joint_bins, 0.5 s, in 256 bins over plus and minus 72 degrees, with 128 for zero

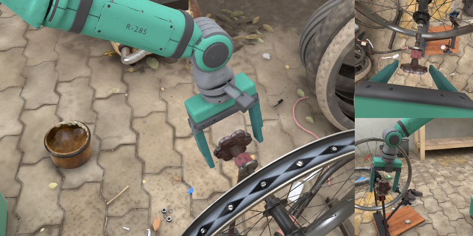R joints 6 32 -19 28 0 -46 -91, 706 -39 402, 25 -12 -96, -95 -21 -22, 107. Camera 479 -500 1075, 14 64 -76, 98 -22 0

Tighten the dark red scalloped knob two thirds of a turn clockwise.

130 123 128 136 127 129 128 146
